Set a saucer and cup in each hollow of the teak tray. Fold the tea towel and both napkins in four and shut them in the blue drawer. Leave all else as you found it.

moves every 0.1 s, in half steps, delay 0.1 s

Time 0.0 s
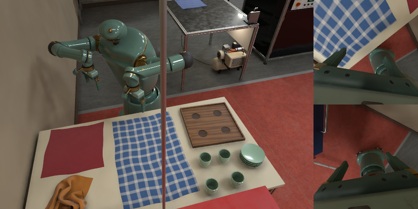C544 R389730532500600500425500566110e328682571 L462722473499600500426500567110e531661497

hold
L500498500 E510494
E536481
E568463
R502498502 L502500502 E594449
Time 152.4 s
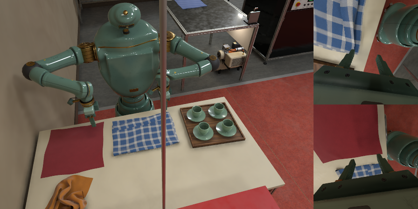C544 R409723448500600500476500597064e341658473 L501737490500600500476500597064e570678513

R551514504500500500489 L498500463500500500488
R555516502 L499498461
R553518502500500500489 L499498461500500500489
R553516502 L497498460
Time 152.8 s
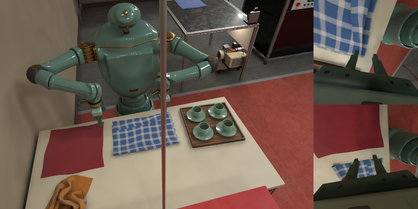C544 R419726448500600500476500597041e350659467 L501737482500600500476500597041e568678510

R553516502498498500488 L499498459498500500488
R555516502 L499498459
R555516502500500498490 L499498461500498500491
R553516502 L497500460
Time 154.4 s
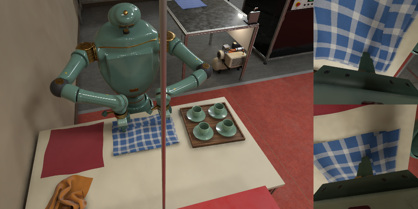C544 R446745448500600500476500597000e377670455 L500744460501600500476500597000e559684503

L500500500
R500500500
R500502500 L500502502
R500504502 L500502502
L500502502
R500502502 L500502500
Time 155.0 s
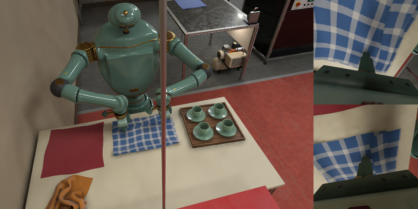C544 R446745448500600500476500597000e377671455 L500745460501600500476500597000e559684503

L500502500
R500502500 L500502500
hold
R500502500 L500502502
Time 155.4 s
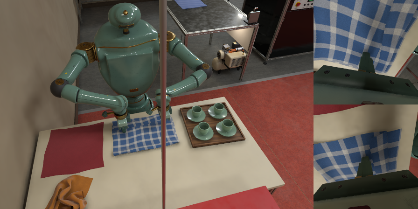C544 R446746448500600500476500597000e377671455 L500745460501600500476500597000e559684503

hold
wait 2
R499502506 L499500506
R496502516 L497502514
R495502521 L495502521
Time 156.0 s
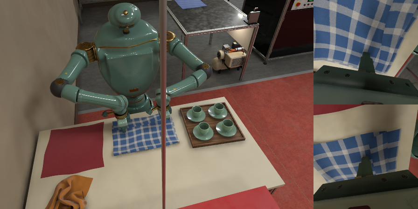C544 R446746448500600500476500597000e377671455 L500745461501600500476500597000e559685503

R495502523 L494502525
R494502525 L494502525
R494502525 L495502523
R494502525 L494502525
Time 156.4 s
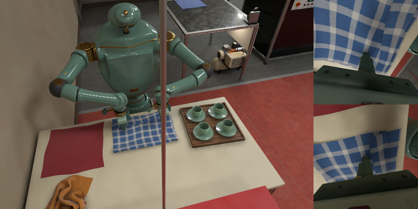C544 R445746453500600500476500597000e375671456 L499745466500600499476501597000e561684504

R494502525 L494502525
R494502525 L494502525
R492502525 L495502523
R492502525 L495502523
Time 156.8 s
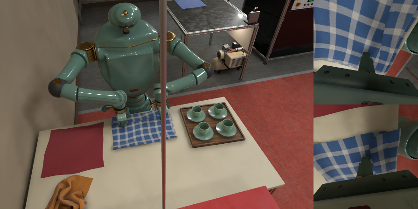C544 R444746458500600500476500597000e374671456 L497745471500600499476501597000e562684505

R494502525 L494502525
R495502521 L495502519
L498502510
hold
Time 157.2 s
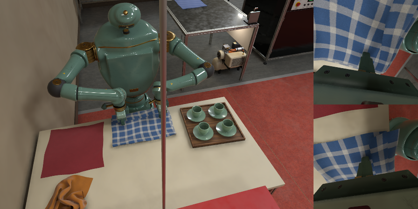C544 R443746462500600500476500597000e373671456 L496745475500600499476501597000e562684506

hold
hold
R498502508 L500502508
R496502518 L496502516
R495502523 L495502521
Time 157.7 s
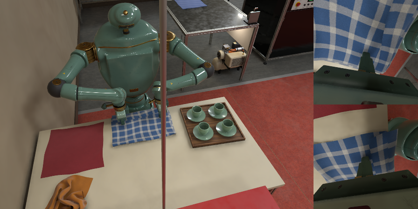C544 R443746463500600500476500597000e373672456 L496745476500600500476500597000e563684506

R494502525 L495502523
R495502523 L495502523
R495502523 L495502523
R494502525 L495502523
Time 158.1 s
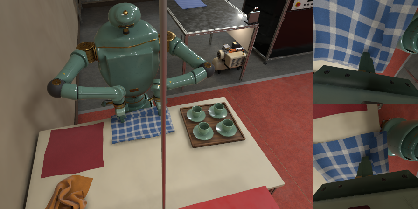C544 R442746468500600500476500597000e372672456 L495745480500600499476501597000e563684506

R492504525 L494502525
R492502525 L494502525
R494502525 L495502523
R494504525 L495502523
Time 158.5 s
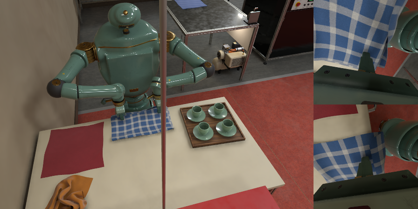C544 R441746472500600500476500597000e372672456 L494745484500600500476500597000e563684507

R495502523 L495502523
R494502519 L496502518
hold
hold
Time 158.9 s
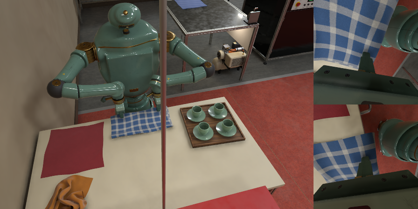C544 R439746476500600500476500597000e372673456 L493745489500600500476500597000e564684507

hold
hold
hold
hold
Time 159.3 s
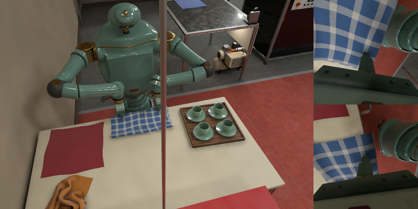C544 R439746476500600500476500597000e372673456 L493745489500600500476500597000e564684507

hold
hold
hold
hold
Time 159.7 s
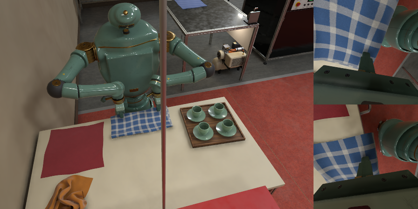C544 R439746476500600500476500597000e372673456 L493745489500600500476500597000e564684507

hold
hold
hold
hold
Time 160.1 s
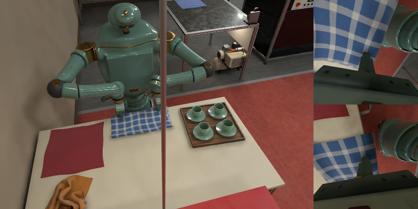C544 R439746476500600500476500597000e372673456 L493745489500600500476500597000e564684507

hold
hold
hold
hold
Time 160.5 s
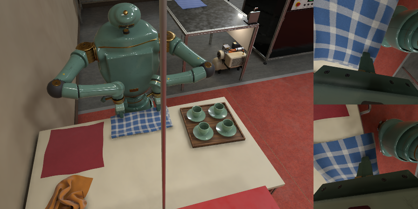C544 R439746476500600500476500597000e372673456 L493745489500600500476500597000e564684507

hold
hold
hold
hold
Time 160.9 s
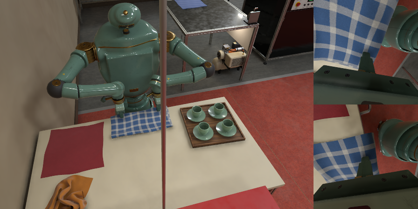C544 R439746476500600500476500597000e372673456 L493745489500600500476500597000e564684507

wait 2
R500502498 L500500498
R502502490 L502502490
R505502481 L505502481
R506502473 L508502475
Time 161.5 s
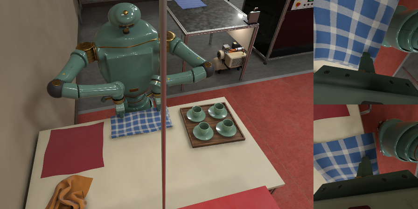C544 R440746476500600500476500597000e372673456 L493745488500600500476500597000e564684507

R506502473 L508502473
R506502473 L506502473
R506502473 L506500473
R506502473 L506500473
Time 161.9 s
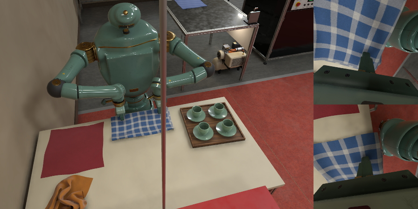C544 R441746470500600500476500597000e372672456 L494745483500600500476500597000e563684506

R504502472 L506502473
R504502474 L506502475
R506502473 L506500475
R508502473 L508502473
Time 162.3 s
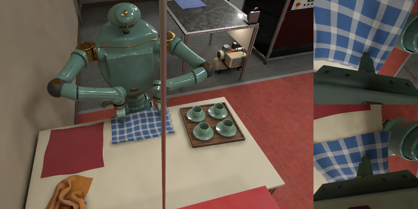C544 R442746465500600500476500597000e373672456 L496745477500600500476500597000e563683506

R506502473 L508502473
R506502473 L506502475
R506502473 L506502475
R506502475 L506502475
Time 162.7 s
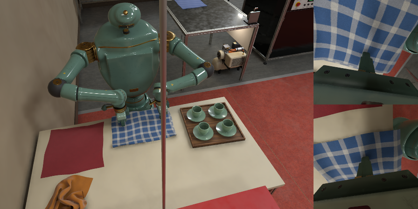C544 R444746459500600500476500597000e374671456 L497745472500600500476500597000e562683505

R506502473 L506502475
R506502473 L506502475
R506502473 L506502475
R506502473 L506502475
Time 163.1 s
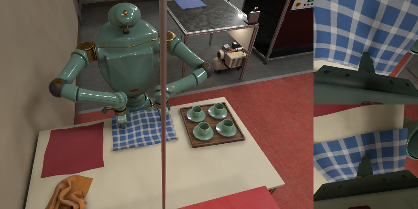C544 R445746454500600500476500597000e375671456 L498746466500600500476500597000e561684504

R506502473 L508502473
R506502473 L508502473
R506502473 L506502475
R504502472 L506502475500500500500
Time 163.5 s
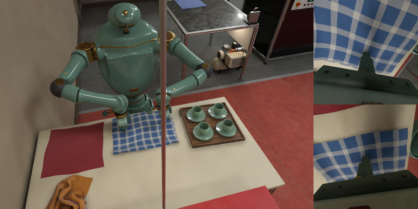C544 R446746449500600500476499597000e377671455 L500746461500600500476500597000e559684503

R503502476 L505502477
R503502486
L501502496
hold
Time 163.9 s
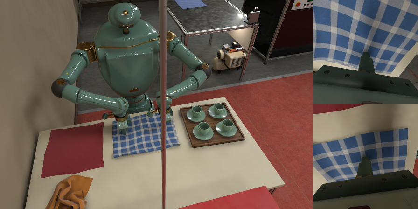C544 R447746444500600500476499597000e378671455 L501746456500600500476500597000e558684501

hold
R500494498 L500494500
R500486498 L500486500
R500476500 L500476502
R499470506500498500510 L503468505500498500510
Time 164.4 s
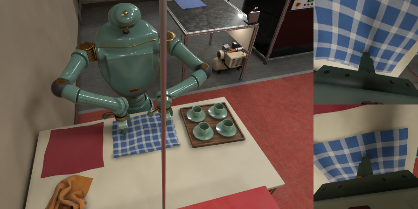C544 R447745443500600500476500597000e378670455 L501744456500600500476500597000e558683501

R497466512500492500508 L511462507500492500509
R494466515500484500510 L518460510500486502508
R492466519500476500500 L525460514500482502500
R491466522500472500507 L529458517500478500510
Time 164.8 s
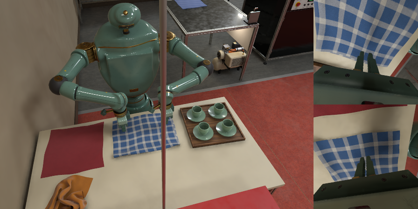C544 R447738445500600500470500595012e377666455 L503737457500600500470500595018e561678503

R490468524500472500500 L531458517500476500500
R490468524500472500507 L531458517500476500510
R490468524500472500500 L531458517502478500500
R490468524500474500505 L531460517502478500508
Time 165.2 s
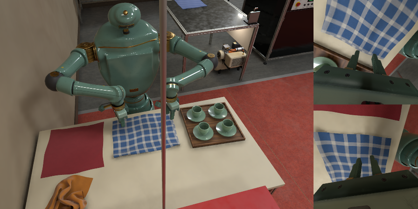C544 R445731450500600499451501587026e374661456 L510728461500600499454500589038e567671508

R491470522500476500500 L529462515500478500500
R491472521500478500503 L527466515500482500504
R492478515500482500500 L520474511500486500500
R495484511502486500500 L515482508500490500500
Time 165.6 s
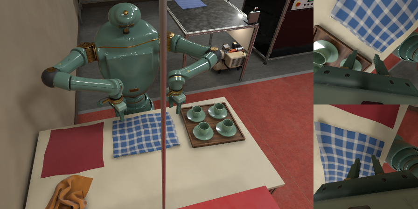C544 R443725454500600499437501577034e371656458 L516721464499600499442500582050e571665513

R499492506 L507488504
L501496502
R500500502
hold
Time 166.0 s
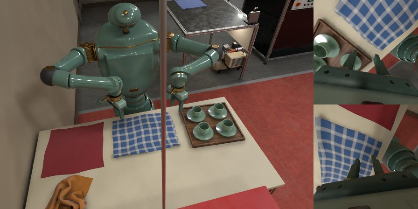C544 R442723456500600500431500572034e370655458 L518718465499600499438500578050e573664515

L500498502500498500500
B499501495
B499504485
B500507474
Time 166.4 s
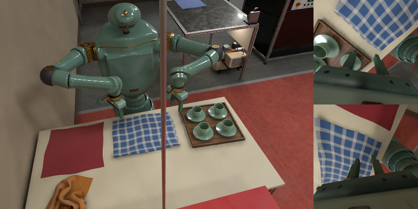C544 R441723456500600500431500573034e370655459 L518718465499600499437500578050e572663515

L500500500 B500510464
B499513454
B499515445
B500517437
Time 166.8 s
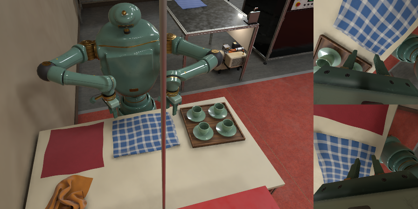C544 R432723459500600500441500581034e362655468 L509718458499600500447500585050e570663503

B500519431
B500520427
B500521423
B500522420
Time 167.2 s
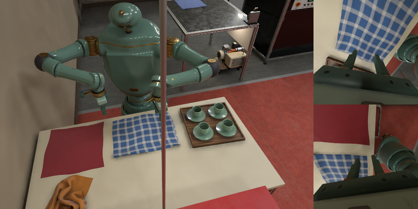C544 R417723465500600500459500591034e351655488 L492718448499600500466500594050e561663481

B500522418
B500522420
B500521422
B500520426
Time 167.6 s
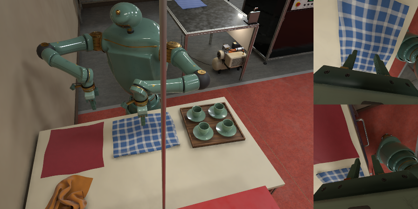C544 R404723475500600500479500598034e343655514 L473718443499600500487500599050e546663457

B499519432
B499517439
B500514447
B500512456
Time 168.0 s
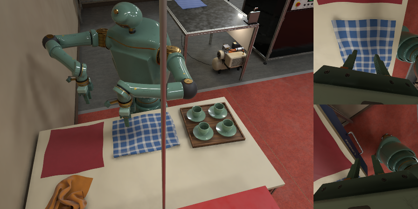C544 R392722489500600500501500600034e342655538 L453717441499600500509500600050e529663441

B499510466
B499506476
B500503487
hold
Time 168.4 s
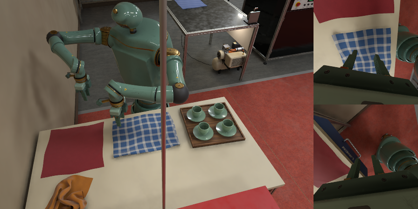C544 R389723494500600500510500599034e343655550 L445718442499600500518500598050e518663433

hold
hold
hold
hold
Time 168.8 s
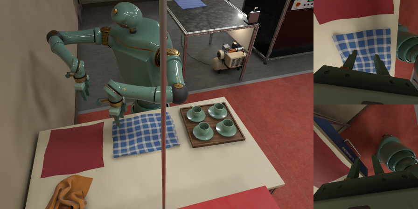C544 R388723495500600500511500599034e343655551 L444718442499600500519500598050e517663433

hold
E503507
E511523
E519539
E521542
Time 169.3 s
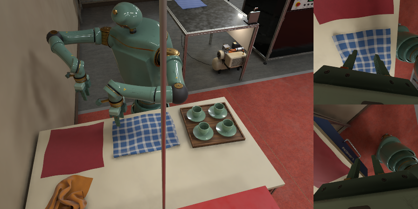C544 R388723495500600500511500599034e343655551 L444718442499600500519500598050e517663433

hold
hold
hold
hold
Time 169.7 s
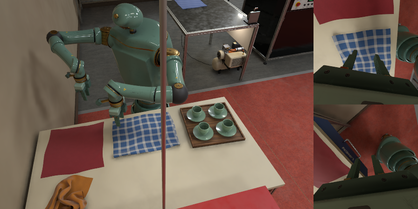C544 R388723495500600500511500599034e343655551 L444718442499600500519500598050e517663433

hold
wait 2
R500510500494496499500
R497522499487492498500
R494534499481490500500
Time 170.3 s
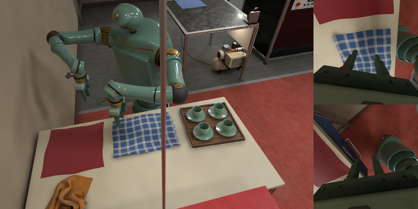C544 R388724495501600497509503600034e343655552 L444718442499600500519500598050e517663433

R496542498476488499500
R496546498475486497500
R496546498475484497500
R496544498473484498500
